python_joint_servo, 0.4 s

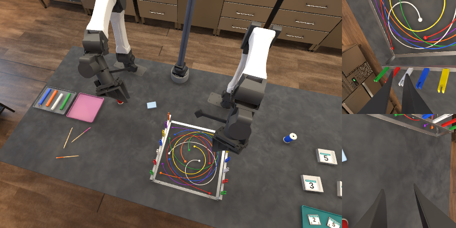R joints 18 -16 121 43 69 82, 326 -109 170, 37 49 -79, 73 36 57, 41. L joints -5 -15 110 53 95 62, 374 307 177, 51 14 -85, -82 39 -43, 17. Camera 595 247 820, -39 -21 -90, -43 90 -2
right.servo_j([0.306, -0.284, 2.105, 0.751, 1.205, 1.438])
right.gripper.move(0.041)
left.servo_j([-0.095, -0.263, 1.920, 0.931, 1.664, 1.086])
left.gripper.move(0.017)

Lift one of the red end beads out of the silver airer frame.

right.servo_j([0.428, -0.133, 1.925, 0.783, 1.185, 1.285])
left.servo_j([-0.030, -0.224, 1.916, 0.891, 1.771, 0.877])
